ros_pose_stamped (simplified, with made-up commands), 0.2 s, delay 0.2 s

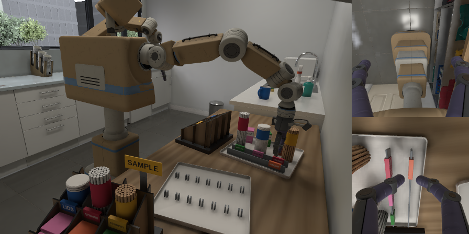R 121 -767 926, 0 1 -100, -99 14 0, 18, tips 0 -17 146, 0 17 146. L 348 -5 1112, 0 0 -100, 0 -100 0, 126, tips 0 75 146, 0 -74 147. Base. Camera -722 -811 1309, 81 49 -32, 52 -85 3
right_pose: {position: {x: 0.1212, y: -0.7674, z: 0.9258}, orientation: {x: -0.656, y: 0.755, z: 0.003, w: 0.003}}
right_gripper: {position: 0.0176}
right_thumb: {thumb_x: 0.0000, thumb_y: -0.0174, thumb_z: 0.1458}
right_index: {index_x: 0.0000, index_y: 0.0168, index_z: 0.1463}
left_pose: {position: {x: 0.3478, y: -0.0049, z: 1.1123}, orientation: {x: -1.000, y: 0.000, z: 0.001, w: 0.001}}
left_gripper: {position: 0.1261}
left_thumb: {thumb_x: 0.0000, thumb_y: 0.0746, thumb_z: 0.1460}
left_index: {index_x: 0.0000, index_y: -0.0740, index_z: 0.1466}
base: {forward: 0.0000, left: 0.0000, turn_left: 0.000}

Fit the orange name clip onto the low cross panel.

right_pose: {position: {x: 0.1211, y: -0.7675, z: 0.9018}, orientation: {x: -0.656, y: 0.755, z: 0.000, w: -0.002}}
right_gripper: {position: 0.0174}
right_thumb: {thumb_x: 0.0000, thumb_y: -0.0167, thumb_z: 0.1459}
right_index: {index_x: 0.0000, index_y: 0.0164, index_z: 0.1464}
left_pose: {position: {x: 0.3476, y: -0.0052, z: 1.1122}, orientation: {x: -1.000, y: 0.000, z: 0.000, w: 0.001}}
base: {forward: 0.0001, left: 0.0000, turn_left: 0.000}
